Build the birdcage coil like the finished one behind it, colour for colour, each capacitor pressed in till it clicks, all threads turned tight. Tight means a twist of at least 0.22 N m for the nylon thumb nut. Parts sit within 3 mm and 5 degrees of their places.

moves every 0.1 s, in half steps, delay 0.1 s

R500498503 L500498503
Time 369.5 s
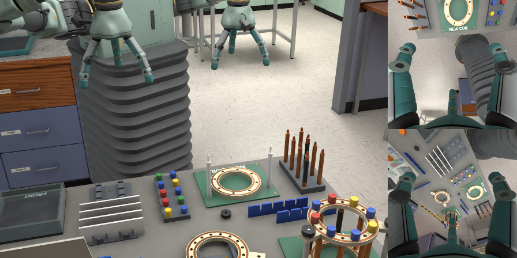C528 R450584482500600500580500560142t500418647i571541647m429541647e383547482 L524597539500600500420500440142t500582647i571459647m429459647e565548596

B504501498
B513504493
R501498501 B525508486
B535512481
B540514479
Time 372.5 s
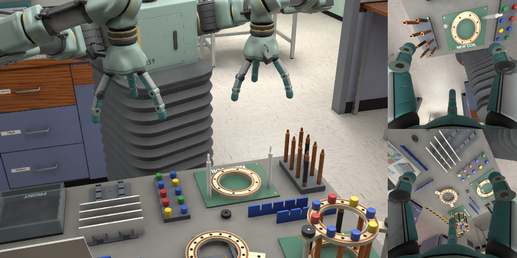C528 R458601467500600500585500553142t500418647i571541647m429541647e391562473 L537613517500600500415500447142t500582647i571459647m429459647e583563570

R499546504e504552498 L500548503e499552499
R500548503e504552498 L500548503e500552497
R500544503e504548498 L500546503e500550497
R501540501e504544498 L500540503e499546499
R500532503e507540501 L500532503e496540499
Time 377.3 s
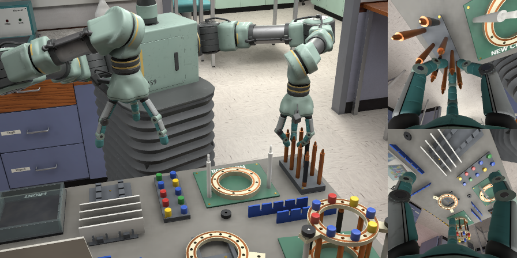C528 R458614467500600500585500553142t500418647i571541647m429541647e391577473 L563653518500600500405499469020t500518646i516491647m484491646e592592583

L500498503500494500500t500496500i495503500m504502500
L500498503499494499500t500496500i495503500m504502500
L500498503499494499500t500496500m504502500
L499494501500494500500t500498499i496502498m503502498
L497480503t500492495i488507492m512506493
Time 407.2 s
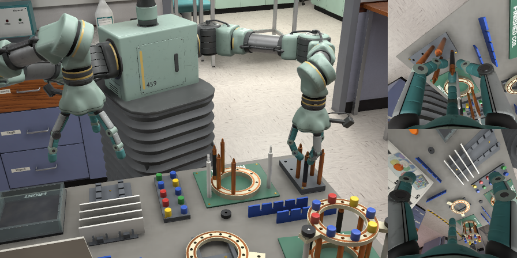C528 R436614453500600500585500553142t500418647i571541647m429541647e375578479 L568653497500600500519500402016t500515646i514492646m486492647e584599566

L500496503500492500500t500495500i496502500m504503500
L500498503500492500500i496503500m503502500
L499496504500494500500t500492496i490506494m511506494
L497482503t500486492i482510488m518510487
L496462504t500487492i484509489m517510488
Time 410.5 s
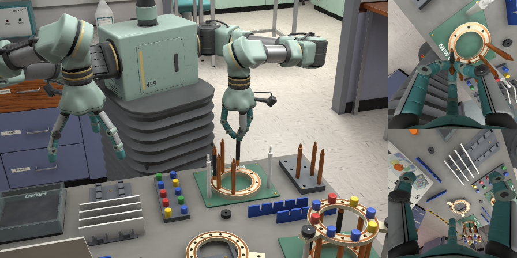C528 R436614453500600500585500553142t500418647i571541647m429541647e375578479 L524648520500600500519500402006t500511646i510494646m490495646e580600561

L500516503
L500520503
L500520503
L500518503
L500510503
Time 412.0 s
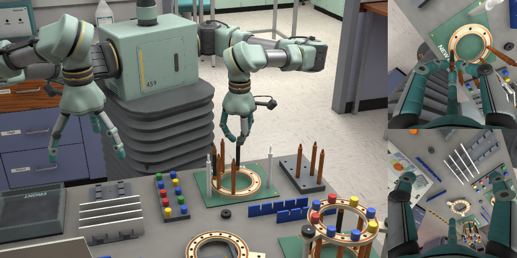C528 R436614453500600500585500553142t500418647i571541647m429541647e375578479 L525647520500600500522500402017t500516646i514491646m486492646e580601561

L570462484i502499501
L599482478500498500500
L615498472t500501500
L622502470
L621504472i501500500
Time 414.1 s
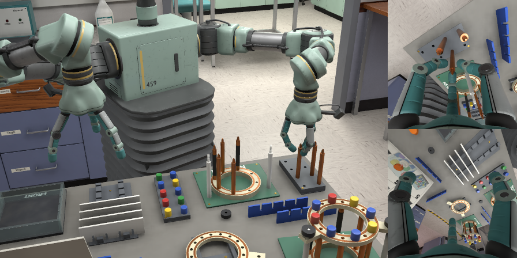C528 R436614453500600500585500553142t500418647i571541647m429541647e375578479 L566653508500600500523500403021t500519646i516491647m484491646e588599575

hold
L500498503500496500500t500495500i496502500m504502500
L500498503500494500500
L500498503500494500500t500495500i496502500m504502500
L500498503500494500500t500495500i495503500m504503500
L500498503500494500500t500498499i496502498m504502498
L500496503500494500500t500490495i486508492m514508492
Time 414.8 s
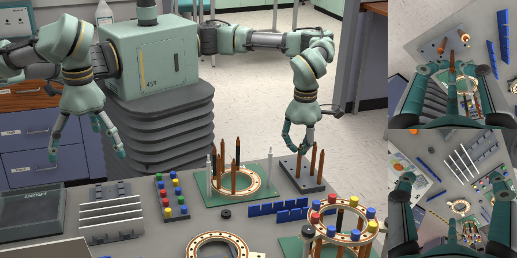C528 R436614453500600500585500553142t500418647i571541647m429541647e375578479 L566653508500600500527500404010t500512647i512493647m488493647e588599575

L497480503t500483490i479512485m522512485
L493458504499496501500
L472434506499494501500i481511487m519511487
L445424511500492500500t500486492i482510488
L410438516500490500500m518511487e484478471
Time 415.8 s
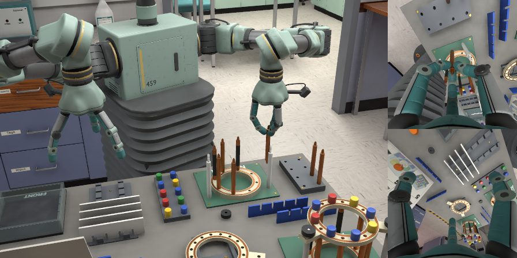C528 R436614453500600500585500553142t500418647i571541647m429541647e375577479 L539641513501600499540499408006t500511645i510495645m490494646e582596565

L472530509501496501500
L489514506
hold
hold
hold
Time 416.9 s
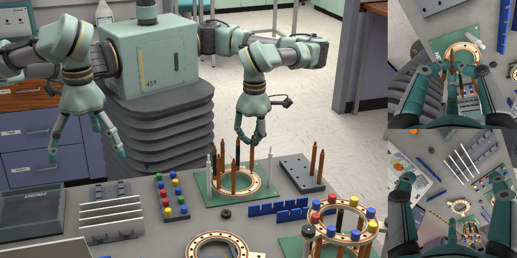C528 R436614453500600500585500553142t500418647i571541647m429541647e375577479 L533649514500600500542500409006t500511645i510495645m490494646e582602563

L500520503
L500518503
L500512503
hold
hold
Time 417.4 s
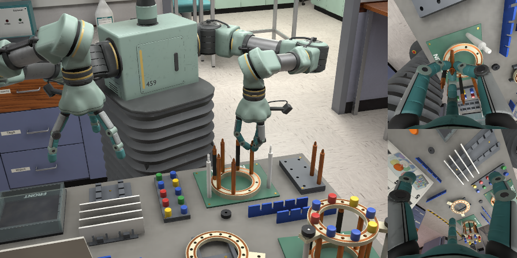C528 R436614453500600500585500553142t500418647i571541647m429541647e375577479 L533653514500600500542500409006t500511645i510495645m490494646e582604563

L500500503499502501500t500493497i491505495m509506495
L500500503499504501500t500499500i499500500m501500500
L502500504500506500500t500501500i501499500m499499500
L502496504500506500500t500503500i502499500m498499500
L500474503t500504499i503499499m497499499
L504450501t500504500i503499500m497499500
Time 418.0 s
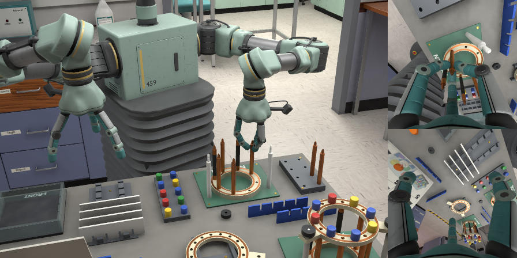C528 R436614453500600500585500553142t500418647i571541647m429541647e375577479 L533652514500600500539500408011t500513646i512493646m488493646e582603564

L521436495499504499500i503498500m497498500
L545442490500506500500t500503501i502498501
L579462481500508500500i502499501m498499501
L605484474500510500500i501499501
L625498467500512500500t500501500i501499500
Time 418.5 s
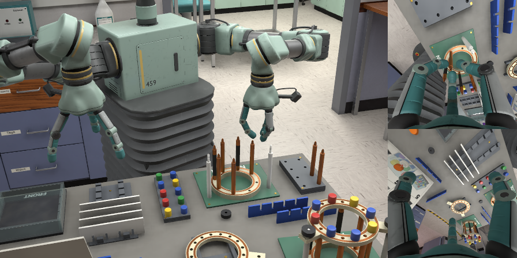C528 R436614453500600500585500553142t500418647i571541647m429541647e375577479 L542642511500600500536500407020t500518646i515491646m484491646e584594568

L629504466500514500500m499499500e510498518
L628506467499514499500e506496511
L622512467499512499500
L607524472499510499500
L584538478499508499500
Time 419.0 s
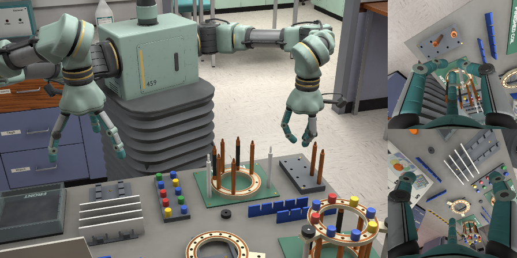C528 R436614453500600500585500553142t500418647i571541647m429541647e375578479 L570644502499600500526500404022t500519646i516490646m483490647e586593571

L551548488
L524546495
L504530501
hold
hold
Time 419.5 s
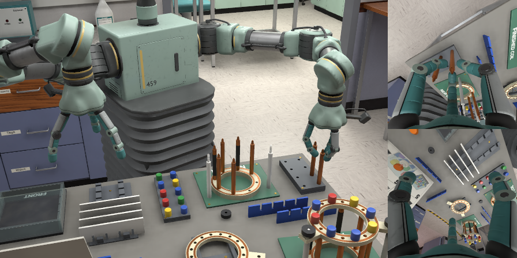C528 R436614453500600500585500553142t500418647i571541647m429541647e375577479 L579653499500600500524500403022t500519646i516490646m483490647e586598570

hold
L499496501500498500500t500496500i497502500m504502500
L500498503500496500500
L500498503500494500500t500496500i496502500m504503500
L500498503500494500500t500496500i496502500m504503500
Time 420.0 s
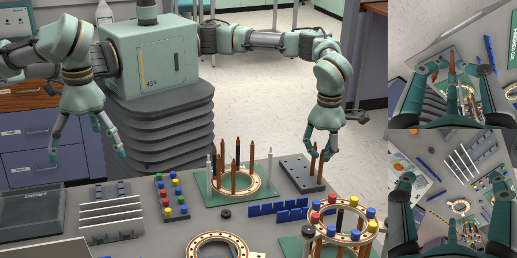C528 R436614453500600500585500553142t500418647i571541647m429541647e375577479 L579653499500600500525500403014t500515646i513492646m487492647e586598570

L500496503500494500500t500496500i496502500m504503500
L499494501500494500500t500498499i498502499m503502498
L497478503t500492495i489507493m512507492
L492456500t500485491i481511487m520511486
L469432498t500484491i480511486m520511486
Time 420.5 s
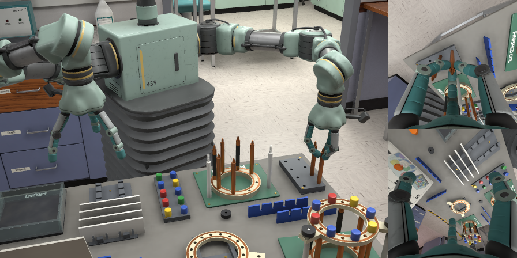C528 R436614453500600500585500553142t500418647i571541647m429541647e375577479 L579650499500600500529500404007t500511645i510495645m490495645e586596570

L442418494t500483490i478512484m522513484
L412414491500502500500t500483490i477512484m523513484
L398418488500504500500
L388426487500504500500
L388432487500504500500i478512484m522513484e459468450
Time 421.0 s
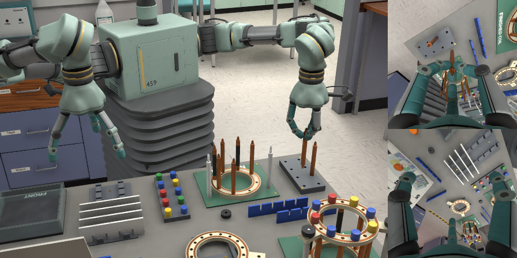C528 R436614453500600500585500553142t500418647i571541647m429541647e375577479 L561633497500600500528499404006t500511645i510495645m491495645e580585564

L396442487
L411460489
L425502492500502500500
L432544493
L435580493500504503500
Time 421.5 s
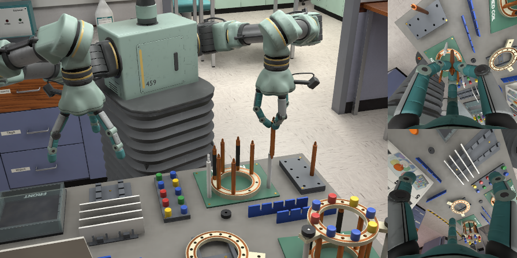C528 R436614453500600500585500553142t500418647i571541647m429541647e375577479 L540628494501600500526500403006t500511645i510495645m490495645e573584555

L436594492500504503500
L445588494
L460568498
L477538501
L492516503
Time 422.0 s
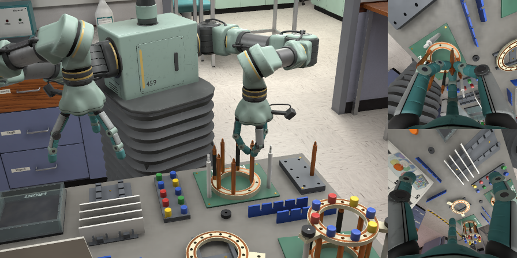C528 R436614453500600500585500553142t500418647i571541647m429541647e375577479 L529646493500600500524500403006t500511645i510495645m490495645e570596550

hold
hold
hold
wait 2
L500502503
L500506503
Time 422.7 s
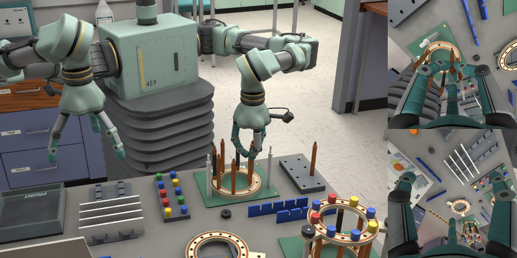C528 R436614453500600500585500553142t500418647i571541647m429541647e375577479 L529646493500600500524500403006t500511645i510495645m490495645e570597550

L500512503
L500516503
L500518503
L500518503
L500518503499500499500
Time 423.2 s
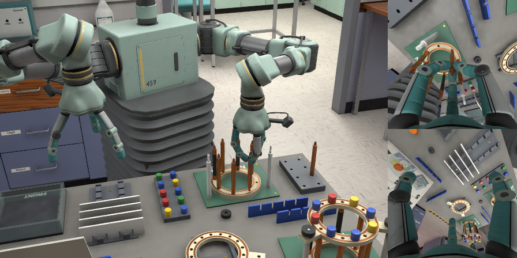C528 R436614453500600500585500553142t500418647i571541647m429541647e375577479 L529650493500600500524500403006t500511645i510495645m490495645e570599550

L502518504
hold
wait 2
L500500503t500487493i483508489m517510489
L501500501500496500500t500496498i494503497m506503497
L500500503500494500500t500501500i501500500m499500500
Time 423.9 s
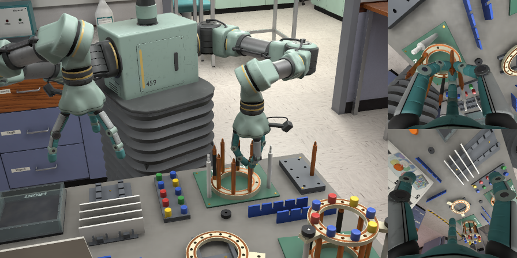C528 R436614453500600500585500553142t500418647i571541647m429541647e375577479 L529653493500600500524499403006t500511645i510495645m490495645e570601550

L500496503500494500500t500502500i502499500m498499500
L500478503500496500500t500503500i502499500m497499500
L504454504500496500500t500503500i502498500m498499500
L524432512500488500500m498499500
L550428523500480500500t500503500i502498500m497498500e522464526
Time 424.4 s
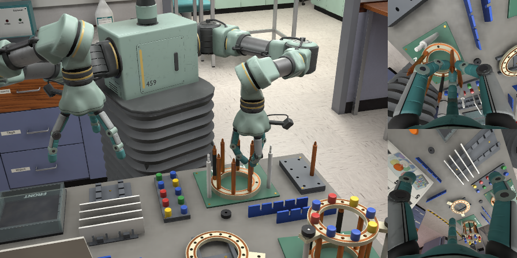C528 R436614453500600500585500553142t500418647i571541647m429541647e375577479 L530648493501600500528500404014t500515645i513493645m487493646e571597550

L576444534499468501500t500503501i502499501e538478544
L593464539499462501500i502499501m498498501
L600486543500458500500t500502501i502499501
L603498543500458500500
L601508542500460500500
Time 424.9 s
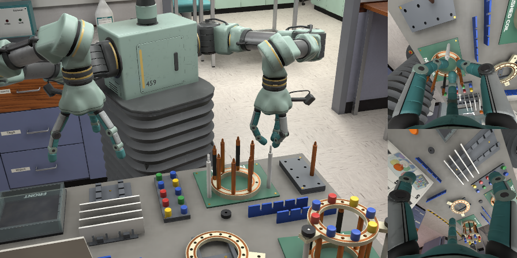C528 R436614453500600500585500553142t500418647i571541647m429541647e375577479 L548639499500600499552499414020t500518646i515491646m484491647e581594563

L601512542500460500500
L601516542500458500500
L599520542500460500500
L584534536500468500500
L564548528501478499500
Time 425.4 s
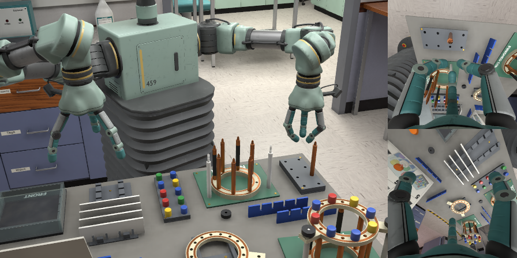C528 R436614453500600500585500553142t500418647i571541647m429541647e375577479 L570643508500600499576500435021t500519646i516491646m484491647e589597576

L536552518501488499500
L514544508
L501526501
L499510501
hold
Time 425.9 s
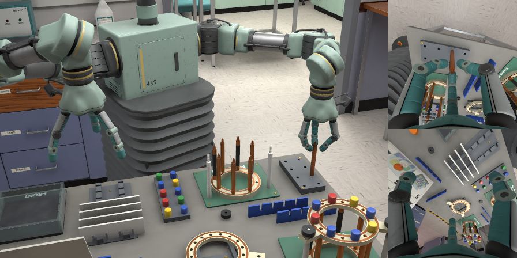C528 R436614453500600500585500553142t500418647i571541647m429541647e375577479 L577653510500600500580500441021t500519646i516491646m484491647e590602579

hold
L497498503500496500500t500496500i497502500m504502500
L497498503499494501500t500495500i496502500m505503500
L497498503499494501500t500495500i496503500
L500496503500494500500t500495500i496503500m504503500
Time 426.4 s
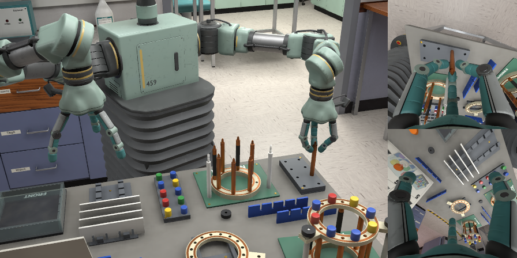C528 R436614453500600500585500553142t500418647i571541647m429541647e375577479 L577653510500600500582500443013t500514647i513493647m488493647e590603579

L500496503500494500500t500497499i496502498m504502498
L499494501500494500500t500491495i489506493m512507493
L499480501t500486492i482510488m519511487
L494462503500496500500
L479438499500488500500t500486492i482511488m519511487
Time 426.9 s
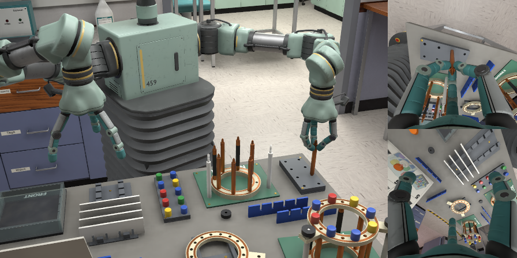C528 R436614453500600500585500553142t500418647i571541647m429541647e375577479 L577650510500600500584500446006t500511646i510494645m491495646e590601579

L460424495500476500500t500485492i481511487e488470475
L440416490500466500500
L429416487500460500500m519511487
L422420486500458500500
L419422486500458500500
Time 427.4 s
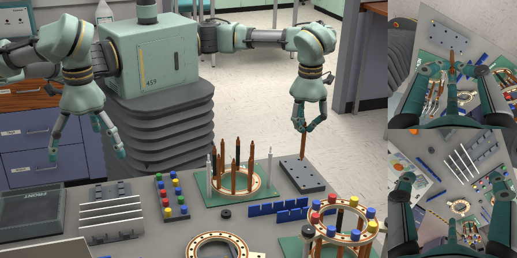C528 R436614453500600500585500553142t500418647i571541647m429541647e375577479 L564633508500600500595500468006t500511645i510494645m491495646e587593572

L419422486500458500500e465448453
L419424486500458500500e461446451
L418432488500458500500e461450457
L420448488499460501500t500486492i482511488e461460457
L430486489499464501500
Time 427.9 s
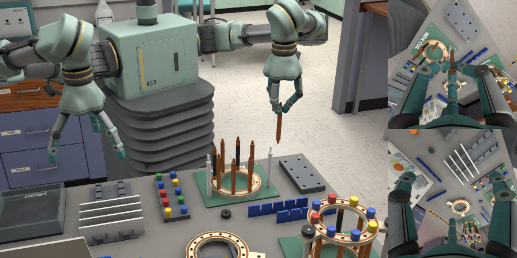C528 R436614453500600500585500553142t500418647i571541647m429541647e375577479 L546618505501600500600499500006t500511645i510494645m491495646e578582563

L447528491499466501500
L463570495501464501500
L477594498501460501500
L483604500500458500500e504578490
L486604500499460501500
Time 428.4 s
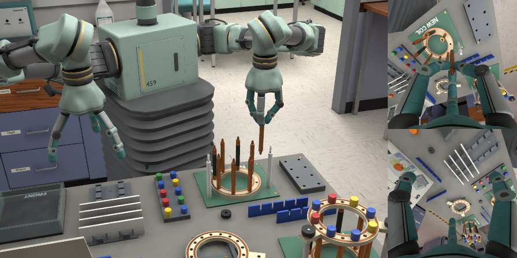C528 R436614453500600500585500553142t500418647i571541647m429541647e375577479 L537632503500600500596500529006t500511645i510494645m491495646e577594557

L490588502499472501500
L494566503
L500536503
L500514503
hold
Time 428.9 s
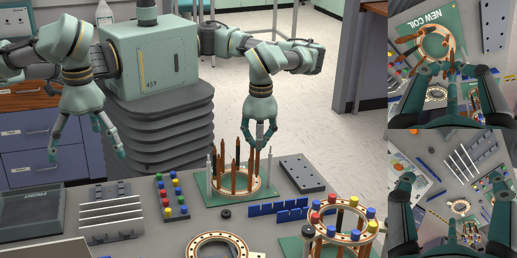C528 R436614453500600500585500553142t500418647i571541647m429541647e375578479 L536646503500600500591500541006t500511645i510494645m491495646e577604557

L500498503
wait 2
L503502503
L503506503
L503512503
L500514503
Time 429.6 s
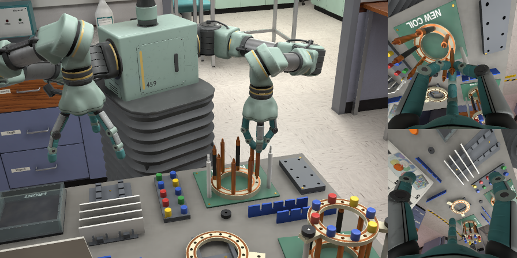C528 R436614453500600500585500553142t500418647i571541647m429541647e375578479 L536648503500600500591500540006t500511645i510494645m491495646e577605558

L500518503
L500518503
L500520503i483512488m518510488
L500518503
hold
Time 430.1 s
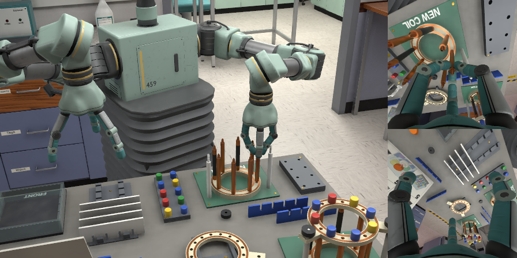C528 R436614453500600500585500553142t500418647i571541647m429541647e375578479 L536652503500600500592500540006t500511645i510495645m491495646e577608558

hold
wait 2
Rt500495498i504503498m496503498
Rt500486492i513507493m487507493
Rt500478485i520511486m480511486
Rt500478483i520511484m480511484
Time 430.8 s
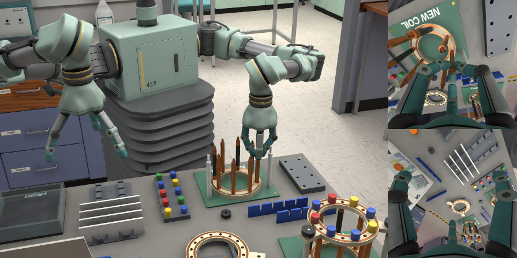C528 R436614453500600500585500553142t500404639i582547641m418547641e375578479 L536653503500600500591500540006t500511645i510495645m491495646e577609558

hold
Rt500494494i507504493m493504493
hold
Rm499501499
R503500503t500504503i496498503m504498503 L500500503t500489494i486509491m514508491
R518510498500492500500t500512510i488494508m512494508 L500500503500498500500t500496498i495503497m505503497
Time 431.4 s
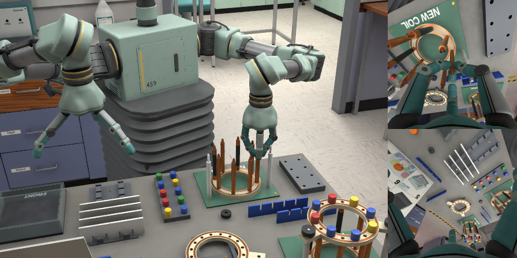C528 R436614453500600500585500553142t500392628i593554630m406554630e375578479 L536653503500600500591500540006t500511646i510495645m491495646e577609558

R538524495500484500500i489494508m511494508 L500500503500494500500t500501500i501500500m499500500
R565542487499472501500t500513510i490494508m510494508 Lt500502500i502499500m498499500
R582556481499466501500t500504503i497498502m503498502 L503496503500494500500t500503500i503499500m497499500
R593564478500462500500t500512506i487492507m513492507 L503474503t500504500i503498500m497498500
R594566479500460500500t500501501i497498502m503498502 L504448507
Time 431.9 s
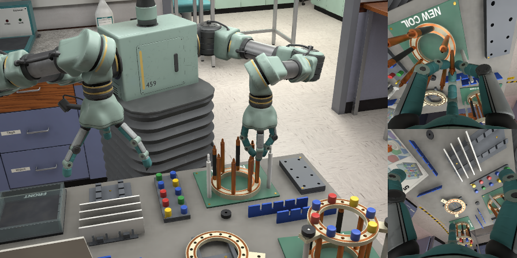C528 R450624449499600500573501569142t500407640i579546640m420546640e386581474 L536652503500600500590500544014t500515646i514493646m488493646e577608558

R594566479499458499500t500509504i487492507m513492507 L516426527t500503500m497498500
R594566479499458499500t500499500i503502499m497502499 L534420552i501499501
R594566479499460499500t500504502i495497503m505497503 L556430578t500502501i501499501m498499501
R597566479499460499500t500496499i506504497m494504497 L567446592m498499501
R596568478499460499500 L573458600500502500500i501499500
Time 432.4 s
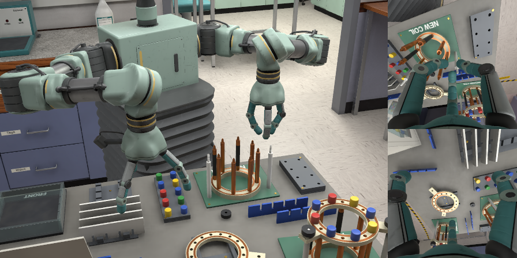C528 R471639443499600500547500588142t500412643i574542644m426543644e406588468 L544637514500600500590500544021t500519647i516491647m484491647e585598568

R596568478499460499500 L573460600
R593568478499460499500t500499499m498501499 L572460602
R593566478499460499500 L572460602
R590566478500460500500 L572462602501502499500
R587562478500462500500 L572462602
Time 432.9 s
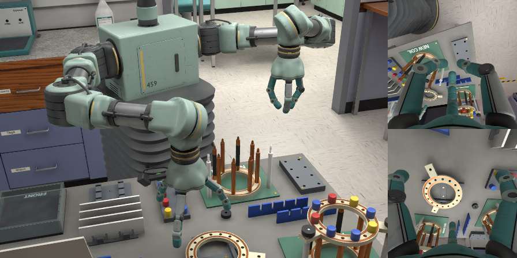C528 R492655437500600501518500598142t500409641i578545642m421546641e429596468 L562629536500600499590500543022t500519647i516491646m484491647e595592594

R572550483499468499500 L573462600
R553538487499476499500 L572462599501502501500
R528520494499486499500 L570460600
L569460599500502500500
L569460599
